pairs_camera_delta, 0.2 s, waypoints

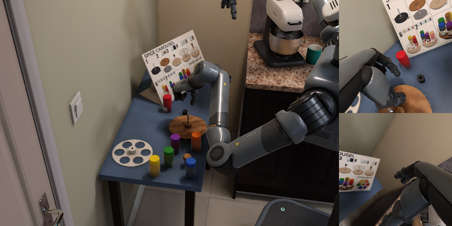R 243 -412 1646, 1 81 59, -17 -58 80, 96, tips 17 -13 122, 29 106 123, 6 107 125, -18 107 121. L 69 -51 1672, 10 71 69, 86 28 -42, 22, tips 16 -20 123, 26 -72 125, 6 -44 73, -13 -41 64. Camera 1059, -1 -81 -59

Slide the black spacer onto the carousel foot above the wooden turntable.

R: position x=+0 y=+0 z=+0 | L: position x=-2 y=+7 z=+51 rotation rx=+0.3 ry=+0.2 rz=+0.2 grip=-1 thumb thumb_x=+0 thumb_y=+1 thumb_z=+0 index index_x=+0 index_y=+0 index_z=+0 middle middle_x=+0 middle_y=+1 middle_z=+2 ring ring_x=+0 ring_y=+0 ring_z=+1
